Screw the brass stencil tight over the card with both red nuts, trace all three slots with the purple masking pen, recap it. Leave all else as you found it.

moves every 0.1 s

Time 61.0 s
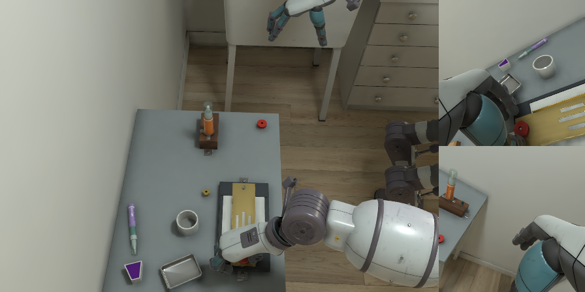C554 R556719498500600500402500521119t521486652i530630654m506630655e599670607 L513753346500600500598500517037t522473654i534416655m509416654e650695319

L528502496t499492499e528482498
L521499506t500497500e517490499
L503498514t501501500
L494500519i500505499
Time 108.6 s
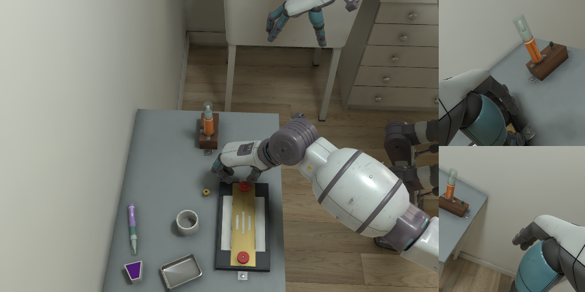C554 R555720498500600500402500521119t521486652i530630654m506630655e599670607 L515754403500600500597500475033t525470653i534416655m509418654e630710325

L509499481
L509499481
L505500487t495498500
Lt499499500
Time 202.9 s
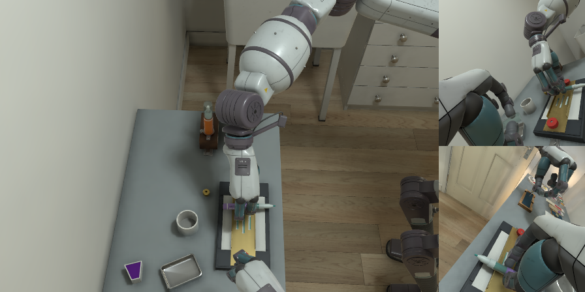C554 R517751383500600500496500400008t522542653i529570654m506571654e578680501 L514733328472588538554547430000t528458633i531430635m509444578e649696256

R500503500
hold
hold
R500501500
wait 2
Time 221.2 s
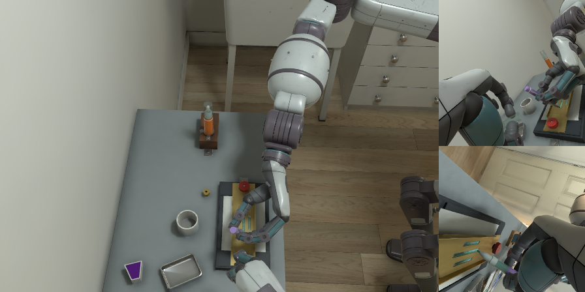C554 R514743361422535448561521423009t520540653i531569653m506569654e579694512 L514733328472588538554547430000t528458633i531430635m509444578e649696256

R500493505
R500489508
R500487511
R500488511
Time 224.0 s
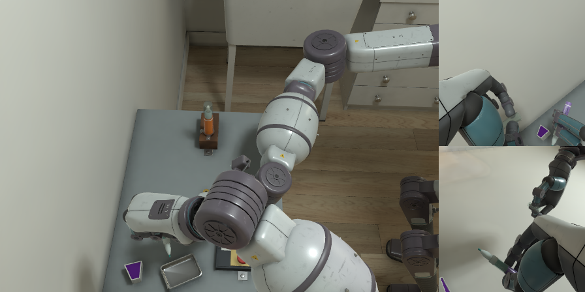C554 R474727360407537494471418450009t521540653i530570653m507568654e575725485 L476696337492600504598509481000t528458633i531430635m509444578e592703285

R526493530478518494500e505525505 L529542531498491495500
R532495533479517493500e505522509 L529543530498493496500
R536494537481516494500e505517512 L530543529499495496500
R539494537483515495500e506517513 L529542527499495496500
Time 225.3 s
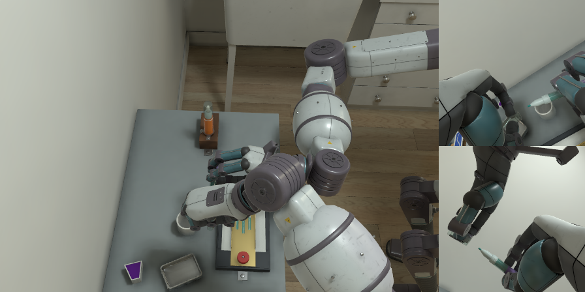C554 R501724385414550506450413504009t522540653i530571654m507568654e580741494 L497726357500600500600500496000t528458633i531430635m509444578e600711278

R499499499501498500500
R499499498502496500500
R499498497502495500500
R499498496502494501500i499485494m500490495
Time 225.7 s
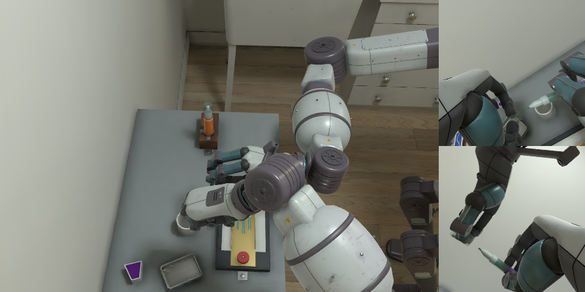C554 R500724384413550504450413499009t522540653i530571654m507568654e580740496 L497726357500600500600500496000t528458633i531430635m509444578e600711278

R498497496503493501500
R498498497503493500500
R499498497503493500500e500491511
R499498497502494500500
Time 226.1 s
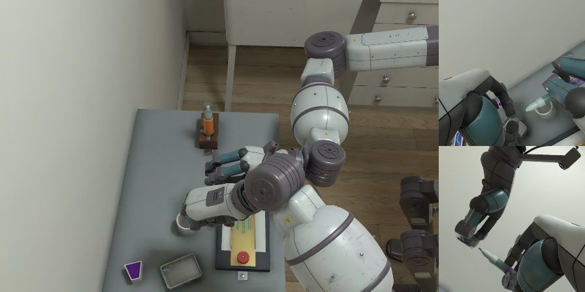C554 R500723382413549497451413491009t522540653i530571654m506568654e580737500 L497726357500600500600500496000t528458633i531430635m509444578e600711278

hold
R500501500500499500500
hold
R500500500
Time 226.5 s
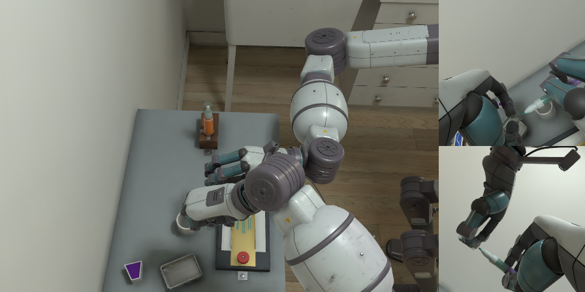C554 R500723382413549495451413489009t522540653i530571654m506568654e580737501 L497726357500600500600500496000t528458633i531430635m509444578e600711278

hold
R500499497500499500500
R500500494
R499500493501499500500
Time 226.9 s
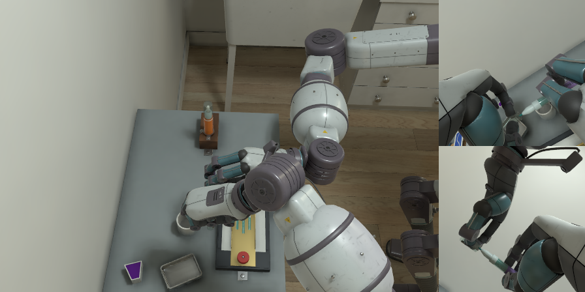C554 R499723380413549494452413488009t522540653i530571654m506568654e580737501 L497726357500600500600500496000t528458633i531430635m509444578e600711278

R500500492
R500499492
R500500493
R500500496e498498496
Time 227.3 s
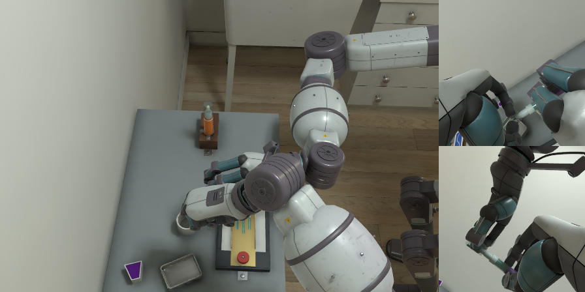C554 R499723377413549494452413487009t522540653i530571654m506568654e580737498 L497726357500600500600500496000t528458633i531430635m509444578e600711278

Re499497499
hold
hold
R500501497
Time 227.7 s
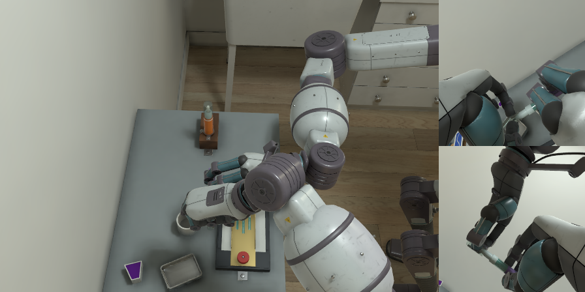C554 R499722377413549495452413487009t522540653i530571654m506568654e580736498 L497726357500600500600500496000t528458633i531430635m509444578e600711278

R500500495t503526491i499484493m500491496
R500500494
R501500494
R501500495
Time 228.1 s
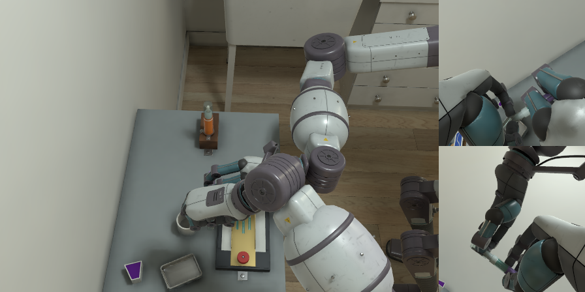C554 R499723374413549495452413487008t521540653i530571654m505567654e579736495 L497726357500600500600500496000t528458633i531430635m509444578e600711278

R501500496
hold
hold
hold
Lt502489494i499509496
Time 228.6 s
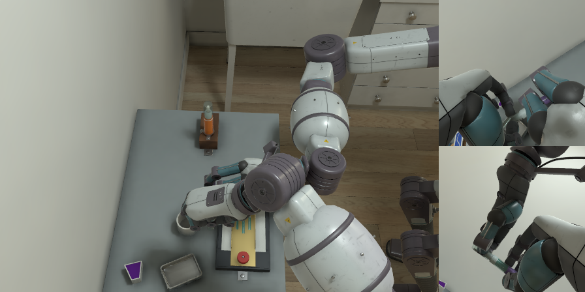C554 R500723374413549495452413487008t522540653i530571654m505567654e579736494 L497726357500600500600500496000t528458633i531430635m509444578e600711278

Lt501500500i500501500
Lt500501500i501500500
Li501499500
Lt500500499
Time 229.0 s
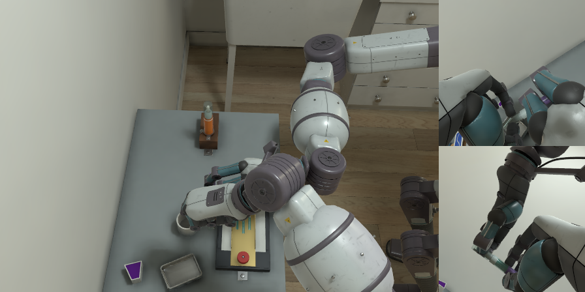C554 R500723374413549495452413487008t521540653i530570654m505567654e579736494 L497726357500600500600500496004t528460634i531428636m509444578e600711278

Lt500500499i500499499
Lt500504499i500495499m500500501
Lt498508501i498489500m500501507
Lt497512501i496488500
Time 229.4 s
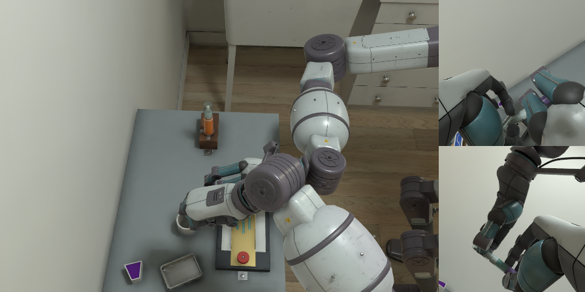C554 R500723374413549495452413487008t521540653i530570654m505568654e579736494 L497726357500600500600500496010t527464633i531423635m509445580e600711278

Lt497506500i495492500m500500507
Lt499500499i497497500m500500507
Li498500500m500500507
Lt500498500
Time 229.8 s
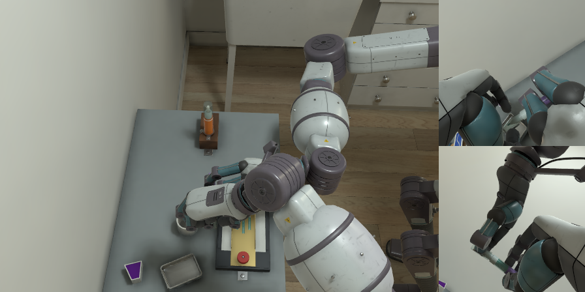C554 R500723374413549494452413487008t521540653i530570654m505568654e579736494 L497726357500600500600500496018t525469633i526415635m509446590e600711278

hold
Rt502526491m501492496 Lm500500501
hold
hold
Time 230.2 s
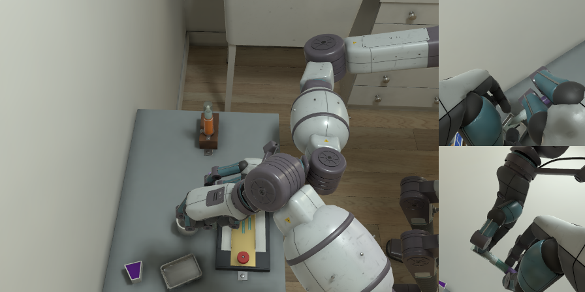C554 R500723374413549494452413487009t521540653i530570654m505568654e579736494 L497726357500600500600500496017t525468634i525415635m509445593e600711278

L500498499
L500495498
L500490495
R499500500 L499487492499502500500
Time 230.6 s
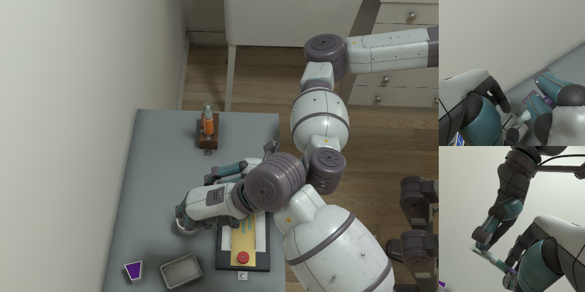C554 R500723374413549494452413487009t521540653i530570654m505568654e579736494 L497724356500600500600500496017t525468634i525415635m509445593e600710278

R496502500500499498500 L497488488498506501500
R491505501500498495500e499496504 L494494485498511502500
R482511502500496490500e499493506 L490501482497518503500
R475515502500493486500e499492507 L488506479495524504500
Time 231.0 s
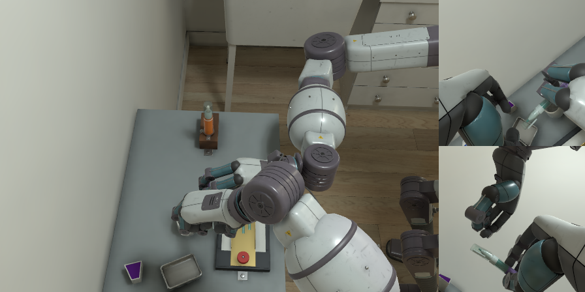C554 R496725374417556492445417486009t521540653i530570654m505568654e579735496 L495721350497600496598502479017t525468634i525416635m509445593e603710276

R470517502500492483500e498489506 L486509477495526505500
R468519502501491481500e497487505 L486510477495527505500
R467519502501491481500e497484503 L486510477495527505500
R466519503500491481500e496483499 L486510477495527505500
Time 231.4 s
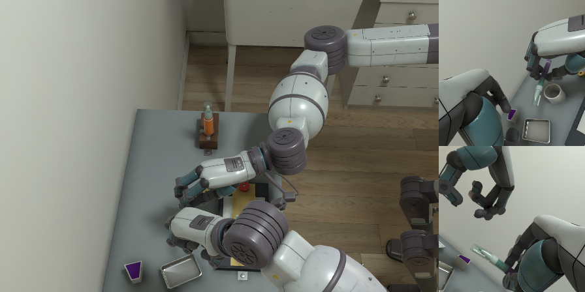C554 R483735375436576485428435477009t521540653i530570654m505568654e578730497 L488725340488599491581505442017t525468634i525416635m509445593e606711273

R466518503500491481500e495480495 L486510477495527505500
R467520503500491481500e495480490 L486510477494527505500
R467520502500491482500e494479483 L487509478495525505500
R468520501500492482500e494475477 L489508480495523505500
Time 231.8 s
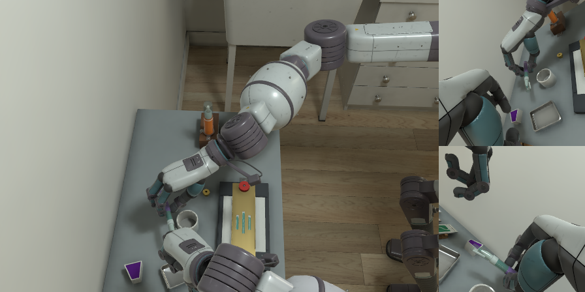C554 R469744376462590479416457467009t521540653i530570654m505568654e576721492 L482729330477597491552505415017t525468634i525416635m509445593e605713275

R469519501500492483500e494470472 L491507485496517503500
R471516501500493484500e495471464 L494504491497511502500
R477512502500495488500e498483466 L498502496
R486507501499497493500e499495475 L500500499
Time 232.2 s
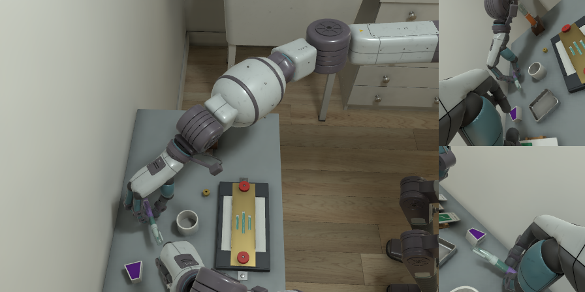C554 R458752376486596477412477458009t521540653i530570654m505568654e574711478 L479731325472596492536503407017t525468634i525416635m509445593e602714277

R494503500499498497500 L500499500500500500500
R498501500 L500499501
hold
hold
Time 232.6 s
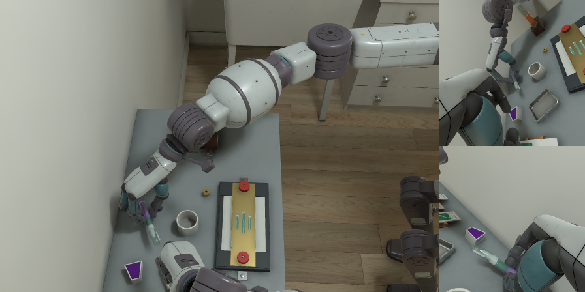C554 R457753377489596476412479457009t521540653i530570654m505568654e574711475 L479731326472596492536503407017t525468634i525416635m509445593e602714277

R500501500502501501500
R500503499504500501500
R500505498506500501500
R501508498508500501500
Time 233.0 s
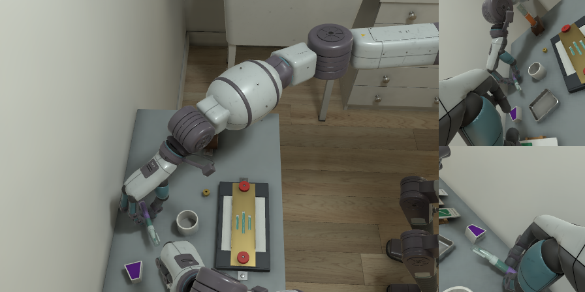C554 R457754377488597481412481456009t521540653i530570654m505568654e574710473 L479731326472596492536503407017t525468634i525416635m509445593e602714277

R501509497508500502500
R500508498507500502500
R500507500
R500506500
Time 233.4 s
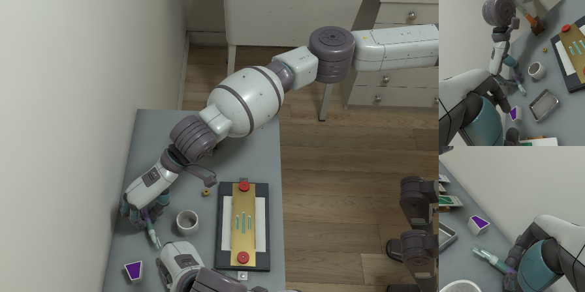C554 R457757376486598490413483455009t521540653i530570654m505568654e574709470 L479731325472596492536503407017t525468634i525416635m509445593e602714277

R500505500
R500504500
hold
hold
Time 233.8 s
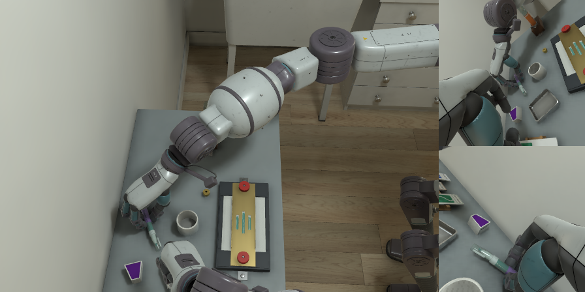C554 R457758376486598490413483455008t520540653i530570654m505568654e574710470 L479731326472596492536503407017t525468634i525416635m509445593e602714277

hold
R499501500
hold
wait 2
R500501500t503523493i500485494
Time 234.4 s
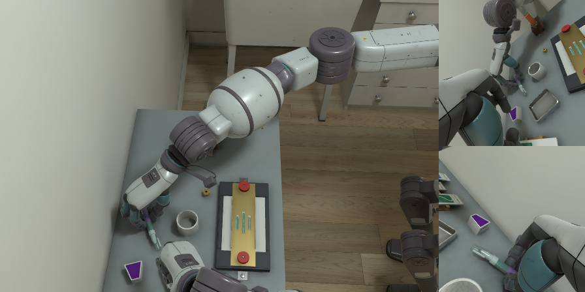C554 R457758376486599490412483455009t520540653i530570654m505568654e574710469 L479731326472596492536503407017t525468634i525416635m509445593e602714277

Rt501511497i500493497m501496498
Rt500499500i499500500m500501500
Ri499501500
Rt500499500
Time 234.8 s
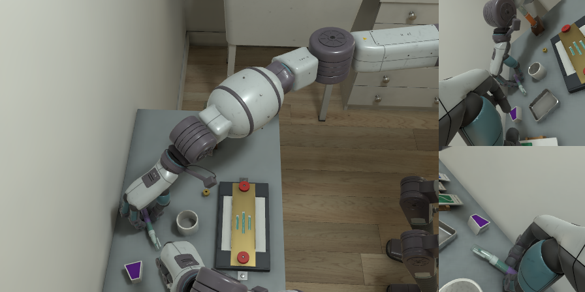C554 R457758376486598490412483455012t520539653i529572654m505570655e574710470 L479731326472596492536503407017t525468634i525416635m509445593e602714277

Rt500499500i500500499m500500499
Rt500498500i500501500m500502500
Rt500494500i500506500m500507500
Rt501489500i501511500m500515499
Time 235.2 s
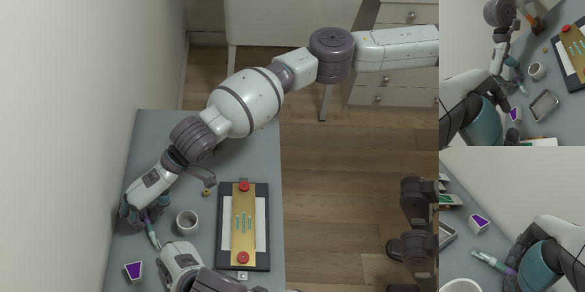C554 R457758376486598490412483455018t521537652i529576654m505575654e574710470 L479731326472596492536503407017t525468634i525416635m509445593e602714277

Rt501488501m501512500
Rt501489501i500505501m501506501
Rt501491501
Rm500499500
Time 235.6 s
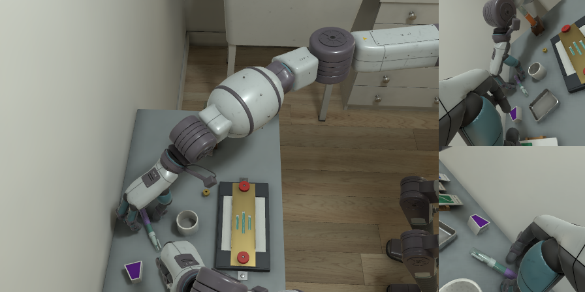C554 R457758376486599490412483455034t522529653i530584655m506584655e574710469 L479731326472596492536503407017t525468634i525416635m509445593e602714277

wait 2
Rt500495501
hold
Rt499496501
Lt500503503i499494503m500500503
Lt500520514i499476506m499490517
Rt499497501 Lt499545515i501453506m497457543
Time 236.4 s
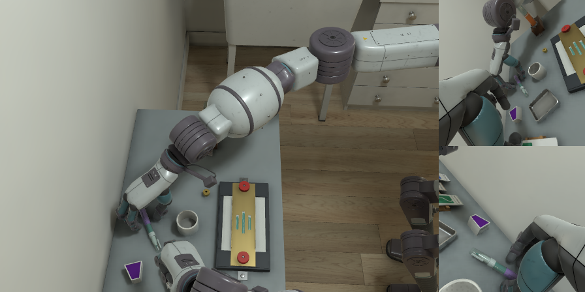C554 R457758376486599490412483455034t522529653i530584655m506584654e574710469 L479731326472596492536503407041t525481644i524399641m508440606e602714277

Lt495564498i504440495m497417539
Lt496551487i505457490m498413518
Rt499497501 Lt497531481i504473489m501443497
Lt500512489i502489494m501473492
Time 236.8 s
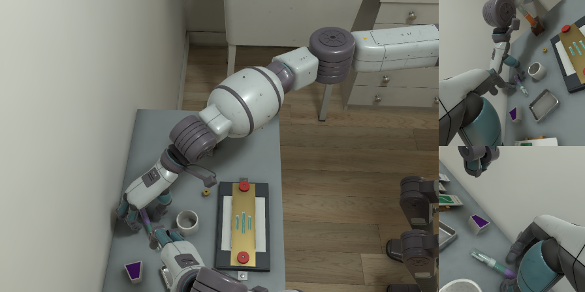C554 R457757376486599490412483455033t522530653i530584655m506584654e574710469 L479731326472596492536503407119t520542633i529343632m505348635e602714277

Rt499497501 Lt501505494m501488495
Lm500494497
Rt499497501 Lt501500499i500500501m500500501
R500502500 L498503504t500495503i500504504m500505505
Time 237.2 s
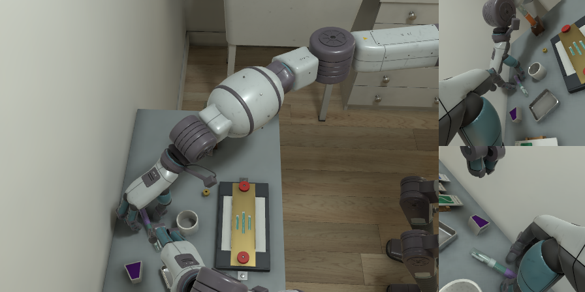C554 R457757376486599490412483455033t521530654i530584655m506584654e574710469 L479731326472596492536503407119t522544630i530341631m506341633e602714277

R500500500t499497500 L495506511t500492508i500507507m500508508
R502494506501503500500 L489511523t500490510i500510509m500505505
R506485515501506499500t500498500 L484516536t500496505i500505505m500505505
R511477528501510497500t500502499 L481519545t500496503i500505504m500505504
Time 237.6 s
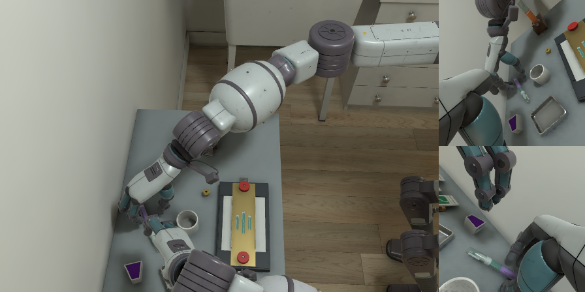C554 R459753380487599492410485460036t521527654i530584655m506584654e573707473 L474737337472596492536503407119t522535639i530350640m506349641e597716281

R516476541502515495500t501504499e500476539 L479520550m500504503
R519476548503518494500t501504499e502473541 L478521551
R521476550503519493500e504473539 L478522551i500503502m500502501
R520477549502519492500e505476534 L479522548500501500500t500503498i501500500m499500500
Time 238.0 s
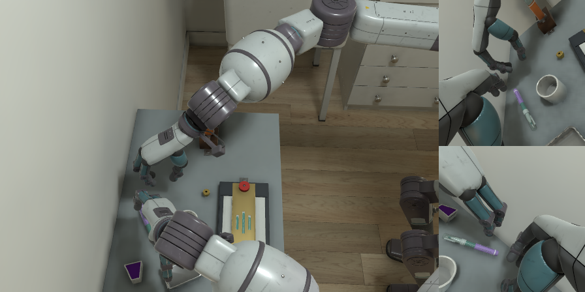C554 R467743401493600497401493485032t521531653i530584655m506584654e574697491 L465746359473596492536502407119t522533640i529353642m506352643e586721292

R519478547503518493500e506478530 L480520545t500499501m500499500e478506527
R515483537503514494500e505483520 L485515535t500495503i500504502m500502501
R510488524502509496500 L491510523t500486507i499511504m500506501
R505494511501504497500 L495505511t500504497i500499499m500500499
